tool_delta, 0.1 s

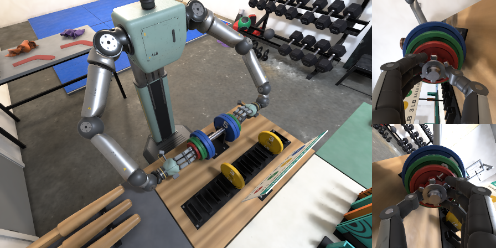R -22 779 451, 79 -1 61, 33 -84 -44, 38, tips 0 -27 144, 23 28 147, 0 28 147, -23 17 145. L 242 778 655, -79 -1 -61, 0 100 -1, 38, tips 0 28 145, 23 -20 145, 0 -28 147, -23 -28 146. Base. Camera 866, -4 77 64, 100 5 0

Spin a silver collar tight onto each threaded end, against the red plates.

R500500500500500504486t500524491i500482495m500482495r500503501 L500500500500500503485t500476490i500503499m500517496r500516496 B500500500
